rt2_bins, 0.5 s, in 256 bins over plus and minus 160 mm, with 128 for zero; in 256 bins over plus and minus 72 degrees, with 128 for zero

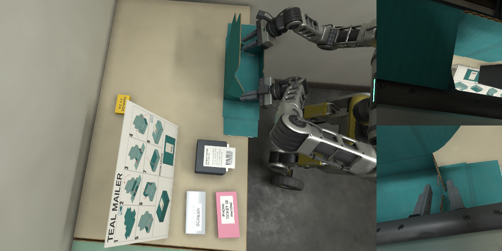R 484 -234 70, 62 14 -77, 23 -97 1, 29. L 446 -7 46, 80 13 -59, -17 99 0, 2. Base. Camera 581 426 1011, 5 -27 -96, -97 -23 1

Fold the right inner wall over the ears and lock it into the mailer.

0 85 68 134 132 112 117 234 128 128 128 128 128 128 255 128 128 128
